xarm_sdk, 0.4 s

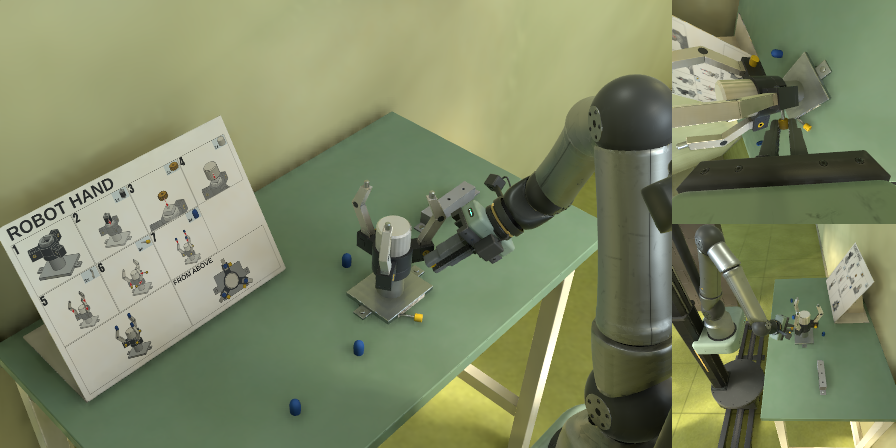R 432 -82 98, 51 58 -64, -32 -56 -77, 12. Base. Camera -166 775 1073, 53 -54 -65, -72 -70 0
arm.set_servo_cartesian([431.8, -82.0, 98.4, -129.7, -5.5, -36.3])
arm.set_gripper_position(95)
base.move(0.0, 0.0, 0.0)

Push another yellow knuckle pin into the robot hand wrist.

arm.set_servo_cartesian([440.5, -87.5, 98.6, -129.7, -5.6, -36.4])
arm.set_gripper_position(0)
base.move(0.0, -0.1, 0.0)
